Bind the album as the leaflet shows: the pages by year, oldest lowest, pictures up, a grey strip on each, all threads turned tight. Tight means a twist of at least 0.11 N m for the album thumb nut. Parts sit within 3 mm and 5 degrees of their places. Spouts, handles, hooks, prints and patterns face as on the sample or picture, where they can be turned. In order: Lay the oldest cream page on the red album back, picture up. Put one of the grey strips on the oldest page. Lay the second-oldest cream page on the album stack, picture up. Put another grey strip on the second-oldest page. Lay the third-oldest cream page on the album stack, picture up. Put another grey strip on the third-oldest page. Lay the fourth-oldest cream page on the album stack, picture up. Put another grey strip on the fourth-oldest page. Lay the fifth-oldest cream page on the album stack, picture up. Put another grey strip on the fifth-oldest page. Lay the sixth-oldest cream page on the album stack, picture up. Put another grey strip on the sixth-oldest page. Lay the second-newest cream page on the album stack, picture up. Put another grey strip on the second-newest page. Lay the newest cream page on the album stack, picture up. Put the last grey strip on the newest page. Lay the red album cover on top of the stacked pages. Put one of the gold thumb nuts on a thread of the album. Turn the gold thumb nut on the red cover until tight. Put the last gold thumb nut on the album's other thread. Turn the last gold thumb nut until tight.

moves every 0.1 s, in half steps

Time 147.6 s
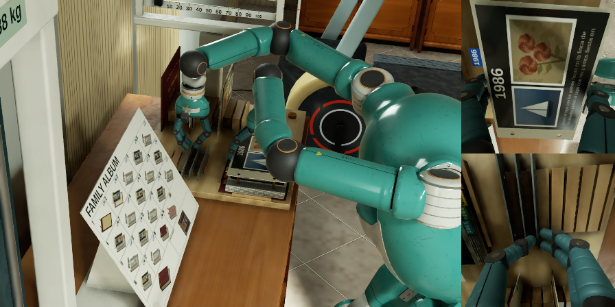C532 R488764686502600501401502515006t500488645i512511647m488511647e544703732 L533759664500600502599500486126t500583640i512419642m488418642e543713590

R500516500 L500508500
R500506500t500503500i500496500m500496500 L500508500
Rt500503501i500495500m500495500 L500510500
Rt500503501i500495500m500495500 L500510500
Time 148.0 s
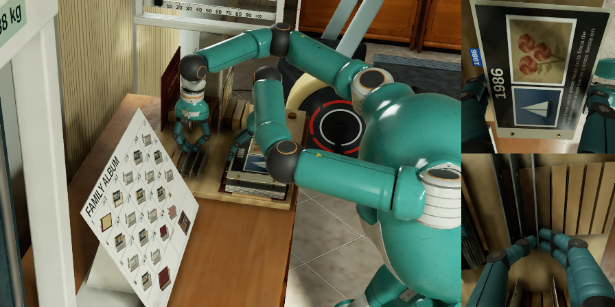C532 R488766685502600501401502515001t500490645i512509647m488509647e544704732 L533761664500600502599500485126t500583640i512419642m488418642e543714590

Rt500499500i500499500m500499500 L500508500
Rt500508496i500494497m500494497 L500508500
Rt500517491i500488494m500488494
Rt500522487i500483491m500483491
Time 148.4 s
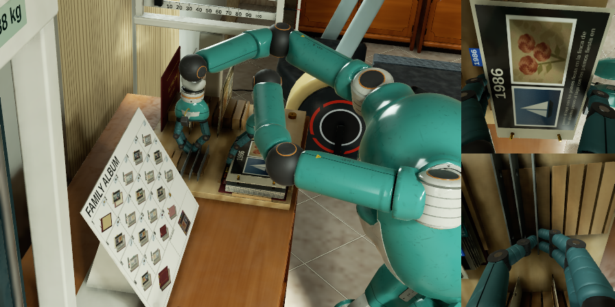C532 R488766685502600501401502515000t500492645i512507646m488507646e544704732 L533763664500600502599500485126t500583640i512419642m488418642e543715590

Rt500520488
Rt500520488i500483491m500483491
Rt500520489
hold
Lt500489505i500509504m500507503
Lt500497501i500503501m500502501
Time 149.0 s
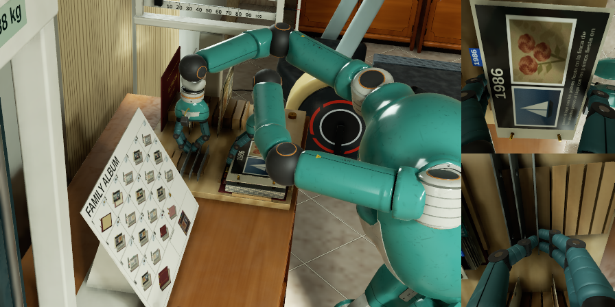C532 R488766685502600501401502515000t500493644i512507646m488507646e544704732 L533763664500600502599500485126t500583640i512418642m488418642e543715590

Lt500501500i500499500m500499500
L500498500t500502499i500498499m500498499
L500494500t500503498i500497498m500497498
L500478500t500502498m500497497
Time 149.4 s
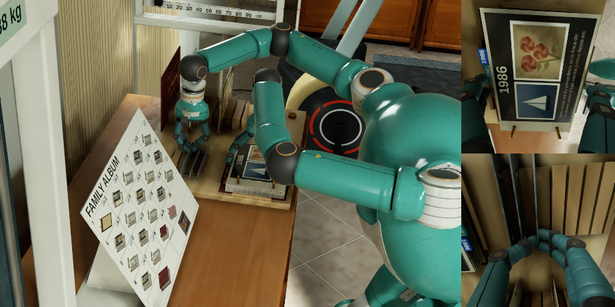C532 R488766685502600501401502515000t500493644i512507646m488507646e544704732 L533762664500600502599500485126t500586639i512416640m488415640e543715590

R500496500 L502462499t500496503i500504503m500506504e499468503
R502482499 L500446496502502504500t500490507i500511507m500512507e497462499
R502464499 L499440492503506507500t500490507i500512507e496466486
R504446498499502498500 L498450486508514512500t500488504i500513504m500513504
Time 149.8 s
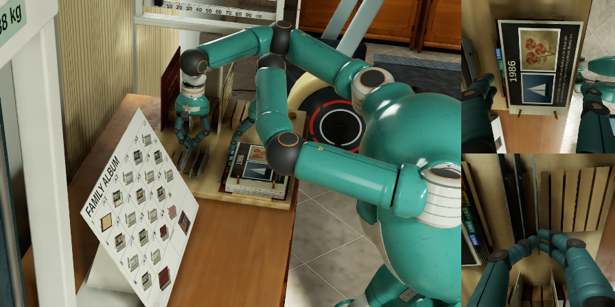C532 R488761685502600501401502515000t500493644i512507646m488506646e544703732 L533750663497600504598504482126t500577645i512425646m488425646e543708589

R508438499498506495500 L497470479510518517500t500490501i500513501m500512501
R517450494492514488500 L497478477511520519500t500493500i500512500m500512500
R524472489490522483500 L497480477513520518500i500511500m500511500
R527482488487528482500 L495482478513520518500t500497500i500511500m500511500
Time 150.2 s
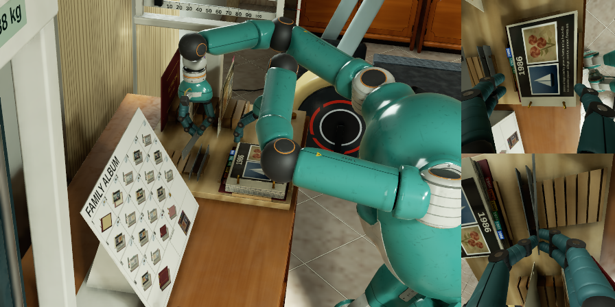C532 R492751683511599494405512527000t500493644i512507646m488506646e545700731 L532745659484598515593520469111t500568646i512441647m488441647e540706579

R529486487487528482500 L495482478513520518500t500491500i500511500m500512500
R530488489487526480500 L494482481511520519500t500490500i500511500m500511500
R530488489487526480500e509494509 L491484484511520519500t500490500i500511500m500511500
R530486489487528480500e516492511 L485486487511520519500t500491500i500512500m500512500
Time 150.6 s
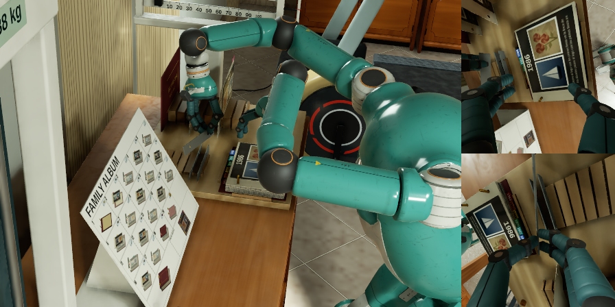C532 R499748680522596481415528545000t500493644i512507646m488506646e547699733 L529741655473593526583537457085t500557646i512454647m488454647e538706569

R532486488487528480500 L481486487513520518500t500491500i500512500m500512500
R532488488487526480500 L480488489513520518500t500491500i500512500m500512500
R530486489487526482500 L477486493513520518500t500490500i500512500m500512500
R530488489487526480500 L473492494511520519500t500490500i500512500m500512500
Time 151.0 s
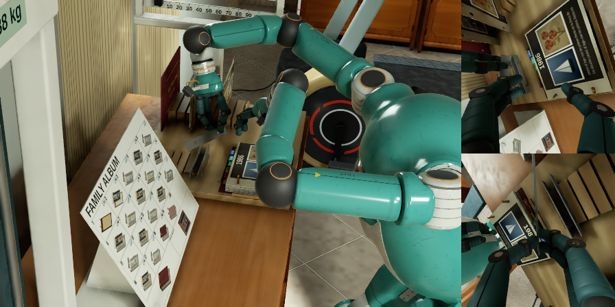C532 R506745677530589467431544557000t500493644i512507646m488506646e550698736 L525739653465585539569552450060t500545646i512469647m488469647e537708560

R530488489487528480500 L470492496511520519500t500490500i500505500m500505500
R530488489488528479500 L469494499511520519500t500489500i500505500m500505500
R530488489489526481500 L465494500513520518500t500488500m500502500
R528490490488522483500 L465496500513520518500i500501500m500501500
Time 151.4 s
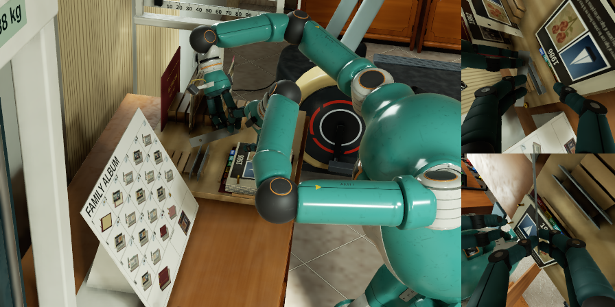C532 R512743675534582454449557564000t500493644i512507646m488506646e555698740 L518737653461577550555563446043t500534646i512474647m488474647e537712552

R523490492490518487500 L465494500511520519500t500496499i500504499m500504499
R515494495493514490500 L466494502511520519500t500496500i500501500m500501500
R509496496495508494500 L468496501509518516500t500495499i500503499m500504499e505514472
L476498500508512512500t500490497i500506498m500507498e504508479
